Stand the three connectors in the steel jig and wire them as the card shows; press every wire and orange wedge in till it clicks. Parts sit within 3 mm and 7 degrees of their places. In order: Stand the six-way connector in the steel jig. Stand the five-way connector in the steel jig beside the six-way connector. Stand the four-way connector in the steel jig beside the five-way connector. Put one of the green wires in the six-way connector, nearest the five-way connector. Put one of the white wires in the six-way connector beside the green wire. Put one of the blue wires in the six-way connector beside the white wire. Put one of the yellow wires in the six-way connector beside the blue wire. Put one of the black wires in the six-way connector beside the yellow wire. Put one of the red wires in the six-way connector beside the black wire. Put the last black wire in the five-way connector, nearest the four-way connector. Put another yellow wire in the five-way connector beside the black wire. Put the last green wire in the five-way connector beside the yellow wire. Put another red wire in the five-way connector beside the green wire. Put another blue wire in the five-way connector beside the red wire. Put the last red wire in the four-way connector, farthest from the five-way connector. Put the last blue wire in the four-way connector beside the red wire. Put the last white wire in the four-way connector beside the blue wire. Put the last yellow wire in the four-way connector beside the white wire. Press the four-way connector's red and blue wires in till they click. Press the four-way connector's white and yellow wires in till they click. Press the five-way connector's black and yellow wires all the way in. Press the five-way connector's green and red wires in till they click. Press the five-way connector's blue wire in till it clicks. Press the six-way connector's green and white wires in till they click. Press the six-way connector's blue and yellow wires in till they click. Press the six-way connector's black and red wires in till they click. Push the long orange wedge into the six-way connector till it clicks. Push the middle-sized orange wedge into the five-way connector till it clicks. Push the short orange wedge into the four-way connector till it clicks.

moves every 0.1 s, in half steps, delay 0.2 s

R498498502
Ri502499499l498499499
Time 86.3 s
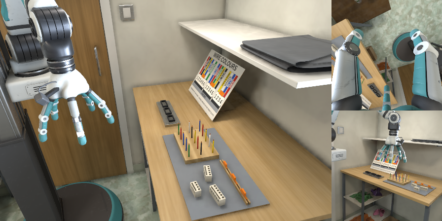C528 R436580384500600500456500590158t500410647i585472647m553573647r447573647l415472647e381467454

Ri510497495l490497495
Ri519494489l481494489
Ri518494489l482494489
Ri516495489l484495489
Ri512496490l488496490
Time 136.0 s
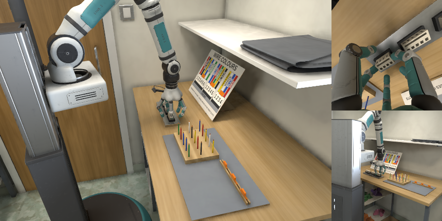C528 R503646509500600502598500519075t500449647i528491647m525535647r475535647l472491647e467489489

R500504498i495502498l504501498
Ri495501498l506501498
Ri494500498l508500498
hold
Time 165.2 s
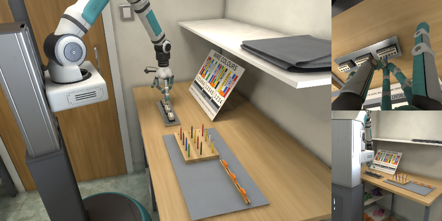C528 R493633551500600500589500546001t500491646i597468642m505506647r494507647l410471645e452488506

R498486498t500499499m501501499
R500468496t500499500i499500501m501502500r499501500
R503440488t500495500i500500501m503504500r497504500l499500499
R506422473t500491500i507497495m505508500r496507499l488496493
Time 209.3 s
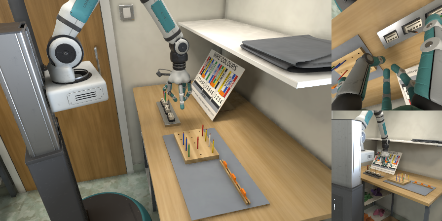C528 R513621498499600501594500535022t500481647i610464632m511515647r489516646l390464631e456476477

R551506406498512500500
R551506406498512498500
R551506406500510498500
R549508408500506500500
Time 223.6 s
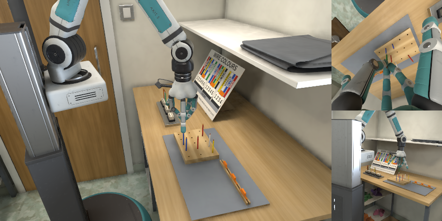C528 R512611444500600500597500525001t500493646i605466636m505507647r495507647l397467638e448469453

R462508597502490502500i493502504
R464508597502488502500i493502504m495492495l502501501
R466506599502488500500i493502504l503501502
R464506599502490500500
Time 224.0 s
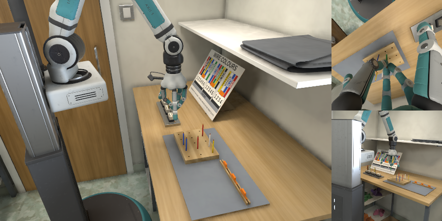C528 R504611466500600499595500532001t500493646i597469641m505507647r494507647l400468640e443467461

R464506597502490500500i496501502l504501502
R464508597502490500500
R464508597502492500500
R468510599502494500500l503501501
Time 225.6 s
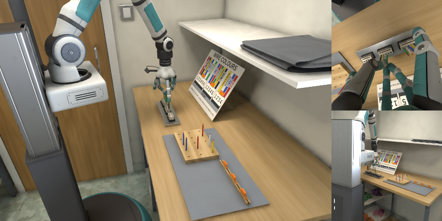C528 R496625530500600500590500544001t500492647i590471645m506507647r494507647l411471645e451479493

hold
hold
hold
R502498496t500506496i501500499m497495497r503494496
hold
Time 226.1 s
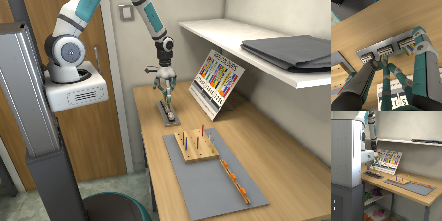C528 R496625530500600500590500544001t500492647i591471645m506507646r494507647l410471644e451479493

R500498496
hold
hold
R501500490
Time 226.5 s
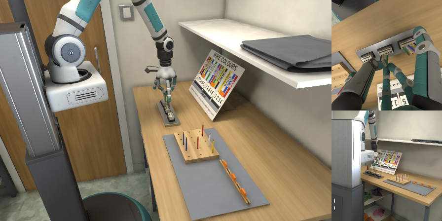C528 R496625530500600500590500544001t500492646i591471644m506507647r494507647l410471644e451479493

R503504486
R503506488
R500506494
R498506496
R498508496
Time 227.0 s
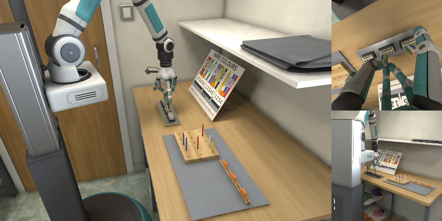C528 R497626528500600500590500544001t500492646i592471644m506507647r494507647l410471644e452479493

R500506496
R500506498
R500508500
R500510500t500507496i499500500m496496497
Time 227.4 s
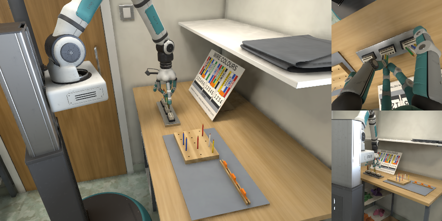C528 R497628528500600500590500544001t500492646i592471644m506507646r494507647l410471644e453480493

R502514500t500508496i498500501m495496497
R502520500t500509495m495495496l500500501
R502522498t500510495m494495496r503499500l501500501
R498522498t500511494m494494496r504502502
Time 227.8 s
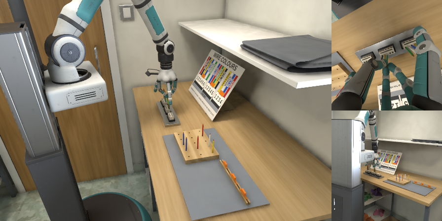C528 R498629529500600500590500544000t500491647i591471644m506506646r494503644l410471644e453481494

Rt500510494r505502500
R494518494m494493495r505502501
hold
hold
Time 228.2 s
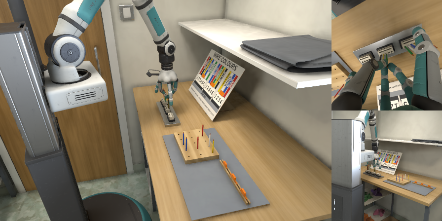C528 R499630529500600500590500544000t500492647i590471645m506507647r494498641l411471645e454482495

R494510494
R494502494i499500500
R494498496r506502501
R496494496t500509495
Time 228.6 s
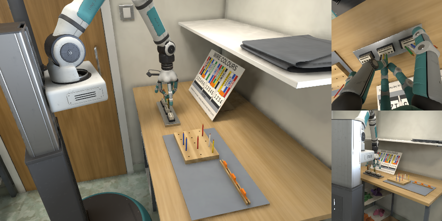C528 R498630529500600500590500544000t500492647i590471645m506507647r494498641l411471645e454482495

R496494498
R498496500r506501499
Rr506500498
hold
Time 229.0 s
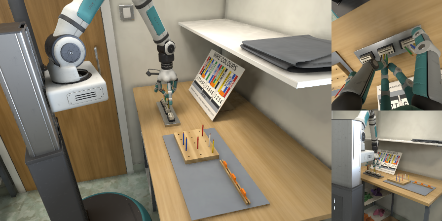C528 R498629529500600500590500544000t500493646i589471645m506508647r494499644l411471645e453481494

R500498498
hold
hold
Rr506499498
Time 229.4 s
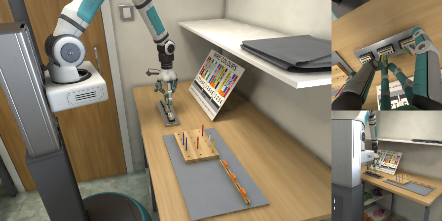C528 R498629530500600500590500544000t500493646i589471645m506508647r494500644l411471645e453481495

hold
Rr506500498
hold
hold
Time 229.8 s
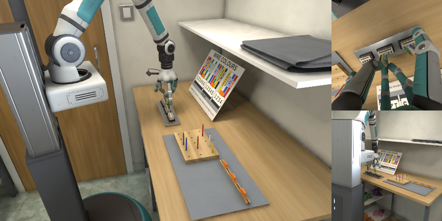C528 R498629530500600500590500544000t500493646i589471645m506508647r494500644l411471645e453481495

R500494498
R500492498
R500492498
hold
hold
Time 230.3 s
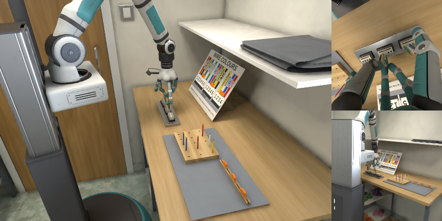C528 R498628530500600500590500544000t500493646i589471645m506508647r494500644l411471645e453481494

hold
R498502496
R498506494
R498506494m494491494r506500499
R500504496
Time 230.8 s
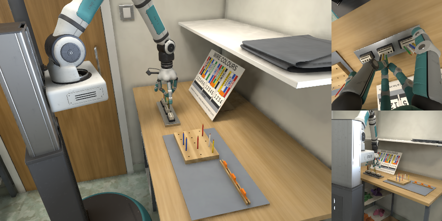C528 R498628530500600500590500544000t500493646i589471645m506508648r494500644l411471645e453481494

hold
hold
Rt500507496m495492495r505501499
Rt500505497i501500500m495493495r505502499
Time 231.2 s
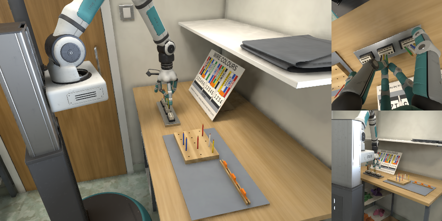C528 R498629529500600500590500544000t500493646i589471645m507508647r494500644l411471645e454481495

Rl499500500
Rt500503498m497496497r503501499
Rt500501500i499500500m499499500r501500500l501500500
Rt500499500m500501500r499500500l501500500
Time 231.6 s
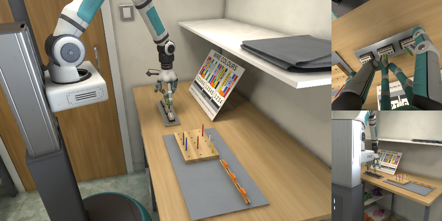C528 R498629529500600500590500544000t500493646i590471645m507508648r494500644l410471645e454481495

hold
Rt500499499m500500499r499501500
Rm500501499r499502500
Rt500496500m502503500r497505501
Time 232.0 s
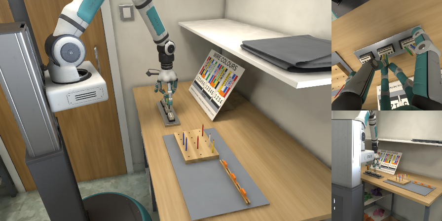C528 R498629529500600500590500544002t500492647i588471645m508510648r493500644l411471645e454481495

Rt500492500i510497495m504506499r496512502l489497494
Rt500491500i516495491r494516502l484495491
Ri514496492r494517502l484495490
Ri515496489m501502500r495515503l486495490
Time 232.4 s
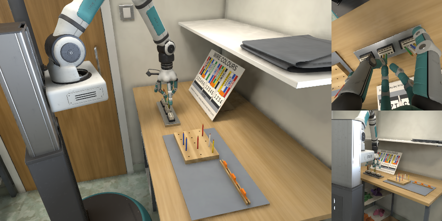C528 R498629529500600500590500544011t500486646i593469643m510513647r491506644l406470643e454481495

Ri510497492r496512503l491497492
Ri508497493l493498494
Ri505498496r498507503
Rr499505503
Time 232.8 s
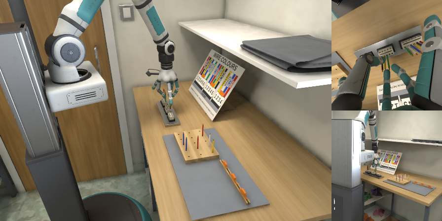C528 R498629529500600500590500544024t500482646i609465632m512516647r488518645l390464632e454481495

Rr499504504l496499496
Rr499503504
Rr499503503
Rr499502503l496498496
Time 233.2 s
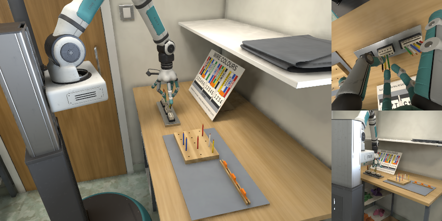C528 R498629529500600500590500544024t500482646i613463629m512516647r488519646l390465632e454481494

hold
Rr499502502l497499497
Rr498502502l499500499
Rr498502501
R498500496
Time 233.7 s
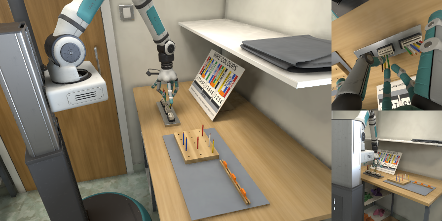C528 R498629529500600500590500544023t500482646i613463629m512516647r489517648l387463629e453481495

R494500496r498502501
R492500495r497501501
R488500495
R486498495r498500500
R486498495
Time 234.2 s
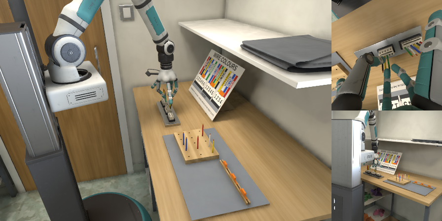C528 R497629529500600500590500544023t500482646i613463629m512516647r489517648l387463629e453481494

R486498495r501498499
R488498495
R490496497r502498499
Rr501499499
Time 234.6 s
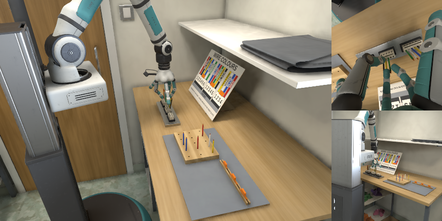C528 R494629528500600500590500544023t500482646i613463629m512516647r487517648l387463629e452480494

hold
hold
hold
hold
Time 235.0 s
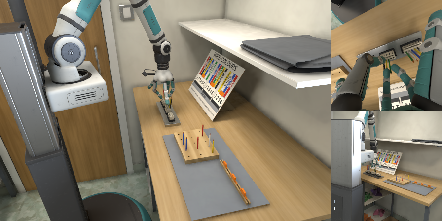C528 R493629528500600500590500544022t500482646i613463629m512516647r489515646l387463629e451479494

R502490498
R508480497
R522484498
R534494499
R540500499
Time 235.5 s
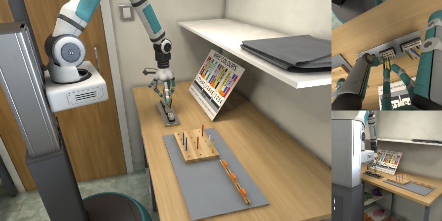C528 R494626528500600500590500544022t500482646i613463629m512516647r489515646l387463629e451479493

R538506497
R522516498
R506526498
R494522496
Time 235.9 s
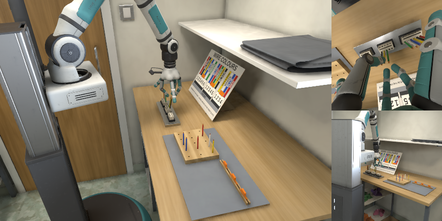C528 R503627529500600500590500544022t500482646i613463629m512516647r489515646l387463629e454481493

R488512495
R483506493
R486502495
R486500495
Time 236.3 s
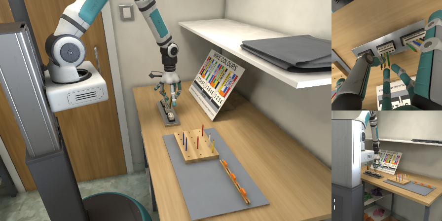C528 R501632528500600500590500544022t500482646i613463629m512516647r489515646l387463629e457484495

R486500495
R486502495
R488502495
R490500495
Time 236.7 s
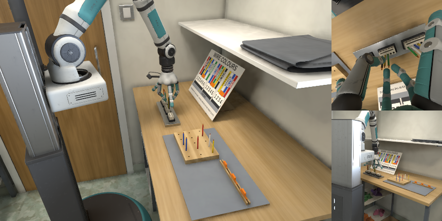C528 R498632528500600500590500544022t500482646i613463629m512516647r489515646l387463629e456483495

R494498496
hold
hold
hold
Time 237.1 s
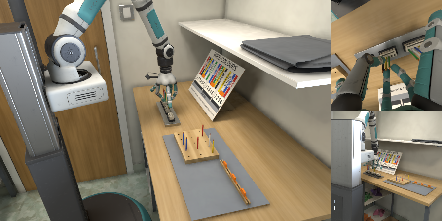C528 R496633527500600500590500544022t500482646i613463629m512516647r489515646l387463629e455482495

hold
hold
hold
R502498498
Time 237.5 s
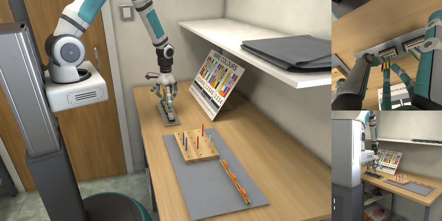C528 R497633527500600500590500544022t500482646i613463629m512516647r489515646l387463629e455482495

R504494498
R504484498
R502470496
R505452488
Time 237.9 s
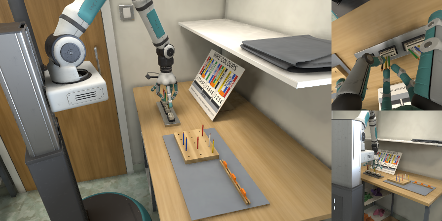C528 R497632527500600500590500544022t500482646i613463629m512516647r489515646l387463629e455482495

R512444475
R526460452500504500500
R539484431500508500500
R548500418500510500500
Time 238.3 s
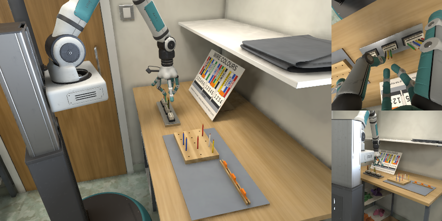C528 R499622524500600500590500544022t500482646i613463629m512516647r489515646l387463629e451477490

R551504412500512500500
R553504408500514500500
R553502408500514498500
R553502410498514498500
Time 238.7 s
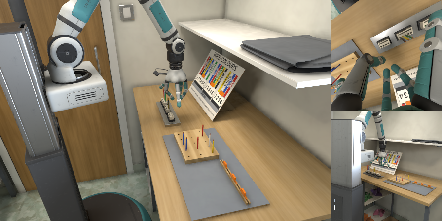C528 R510622507500600501593500536022t500482646i613463629m512516647r489515646l387463629e455477482

R553502410498514500500
R553504410498514500500
R553504410500512498500
R551504410500508498500
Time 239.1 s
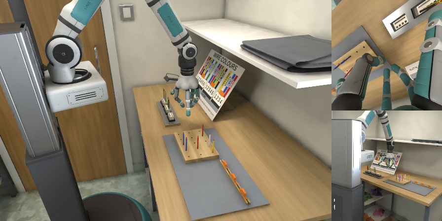C528 R522623487500600501597500526022t500482646i613463629m512516647r489515646l387463629e461479473

R548504416500506500500
R539510431
R528518450
R514534473498500498500
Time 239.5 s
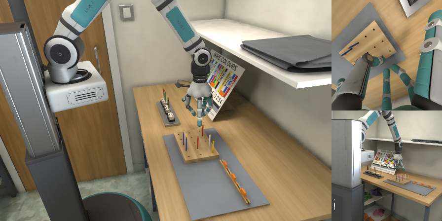C528 R533625469500600501598500520022t500482646i613463629m512516647r489515646l387463629e467483464

R505546492
R498540500
R498526500
R498512500
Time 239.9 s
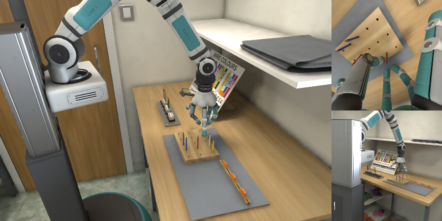C528 R536633464500600500598500520022t500482646i613463629m512516647r489515646l387463629e473488461

hold
hold
hold
R498498498
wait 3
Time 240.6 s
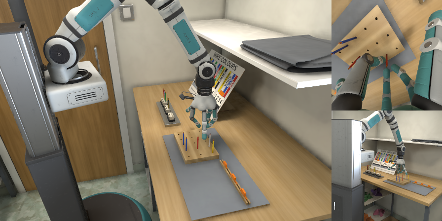C528 R536635464500600500598500520022t500482646i613463629m512516647r489515646l387463629e475491461

hold
hold
R498498502
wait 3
R498502500t500503500m498497500r502498500
R498504500t500504500m497496500r503496500
